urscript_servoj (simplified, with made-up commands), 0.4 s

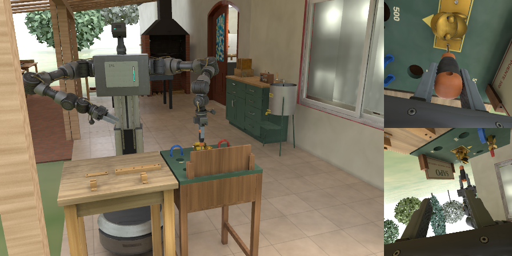R joints 83 42 -121 127 6 -14 -111, 436 -34 272, 24 88 -42, -96 26 0, 51. L joints 98 56 -122 92 -64 4 -137, 502 471 177, 0 0 -100, 99 13 0, 32. Torso joints 880. Base. Camera 2307 185 747, -95 12 -28, 13 99 -1
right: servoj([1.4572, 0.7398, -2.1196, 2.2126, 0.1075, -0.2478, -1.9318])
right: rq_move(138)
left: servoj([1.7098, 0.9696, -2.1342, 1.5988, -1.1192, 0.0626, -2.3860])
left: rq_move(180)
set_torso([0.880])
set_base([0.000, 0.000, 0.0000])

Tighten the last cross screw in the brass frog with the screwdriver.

right: servoj([1.4603, 0.7393, -2.1187, 2.2130, 0.1053, -0.2480, -1.9278])
left: servoj([1.6469, 0.9840, -2.0111, 1.5852, -1.1974, 0.0323, -1.3769])
left: rq_move(254)
set_torso([0.879])
set_base([0.000, 0.000, -0.0003])
